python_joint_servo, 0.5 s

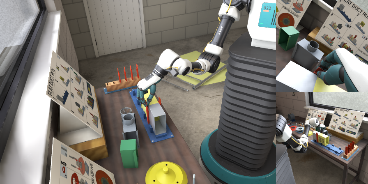R joints 30 6 88 -14 -74 35, 610 -324 921, 20 2 -98, 81 -56 16, 0, tips 16 43 124, 23 53 125, 6 52 125, -10 43 56, -22 41 51. Torso joints 353. Base. Camera 1207 197 1521, -60 -57 -56, -63 77 -10
arm.servo_j([0.528, 0.107, 1.533, -0.238, -1.284, 0.606])
arm.gripper.move(0.000)
arm.move_thumb(0.016, 0.043, 0.124)
arm.move_index(0.023, 0.053, 0.125)
arm.move_middle(0.006, 0.052, 0.125)
arm.move_ring(-0.010, 0.043, 0.056)
arm.move_little(-0.022, 0.041, 0.051)
torso.move(0.353)
base.move(0.000, 0.000, 0.000)

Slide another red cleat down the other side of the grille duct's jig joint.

arm.servo_j([0.558, 0.109, 1.566, -0.229, -1.354, 0.585])
arm.gripper.move(0.014)
arm.move_thumb(0.016, 0.031, 0.124)
arm.move_index(0.024, 0.064, 0.125)
arm.move_middle(0.007, 0.063, 0.126)
arm.move_ring(-0.010, 0.041, 0.059)
arm.move_little(-0.022, 0.041, 0.054)
